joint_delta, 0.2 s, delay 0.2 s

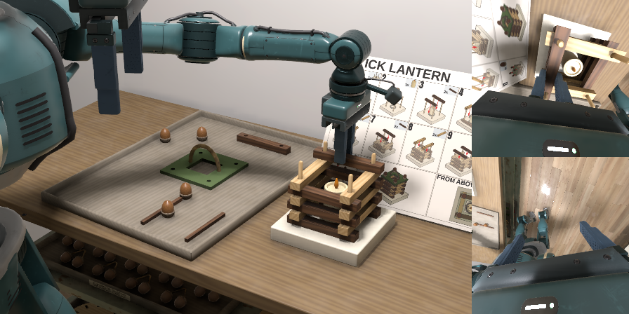R joints 158 55 -114 102 -45 115 -130, 312 -279 507, 0 0 -100, 0 -100 0, 110. L joints 75 37 -69 61 74 -95 -7, 586 310 144, -1 1 -100, -47 -88 0, 19. Torso joints 443. Base. Camera 500 -1050 799, -8 89 -44, 100 8 -1

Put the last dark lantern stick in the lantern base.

L499501501500501500499510 B500500500
